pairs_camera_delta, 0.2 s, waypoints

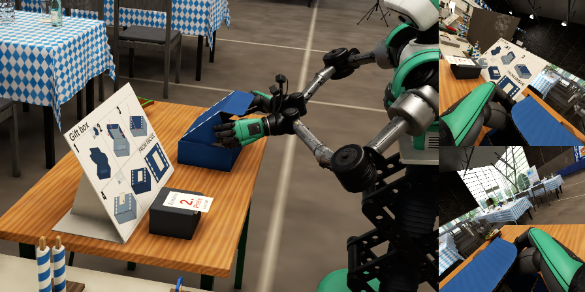R 49 -131 1992, -94 35 4, -15 -51 85, 1, tips 16 40 124, 20 59 127, 4 53 125, -12 51 121, -27 50 109. L -2 -47 1788, -79 11 60, 58 -19 80, 0, tips 18 -37 124, 25 -52 126, 5 -49 124, -12 -50 120, -27 -49 109. Base. Camera 811, 8 -91 -40

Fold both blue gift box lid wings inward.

R: position x=+1 y=+3 z=-1 rotation rx=-0.3 ry=-0.3 rz=-1.6 grip=+2 thumb thumb_x=+0 thumb_y=-1 thumb_z=+0 index index_x=+0 index_y=+0 index_z=+0 middle middle_x=+0 middle_y=+1 middle_z=+0 ring ring_x=+0 ring_y=+1 ring_z=+0 little little_x=+0 little_y=+2 little_z=+0 | L: position x=+0 y=+2 z=+4 rotation rx=-0.6 ry=+1.0 rz=-0.9 thumb thumb_x=+0 thumb_y=-15 thumb_z=-5 index index_x=-5 index_y=+17 index_z=-7 middle middle_x=+0 middle_y=+0 middle_z=-1 ring ring_x=+0 ring_y=+0 ring_z=+0 little little_x=+0 little_y=+0 little_z=+0 | base forward=+0 left=+0 turn_left=+0.0
